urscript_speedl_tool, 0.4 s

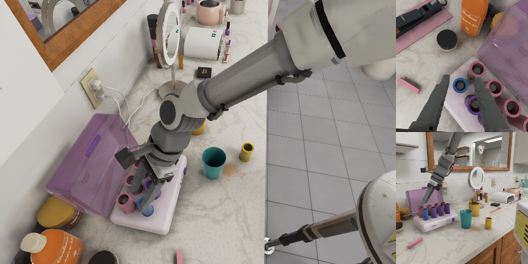R -131 471 177, -44 85 -29, -55 0 84, 42. Camera 1484, 1 79 61, 100 -1 0

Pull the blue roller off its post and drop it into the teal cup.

speedl(in_tool([-0.023, -0.002, 0.041, 0.00, 0.00, 0.00]), a=5)
rq_move(121)
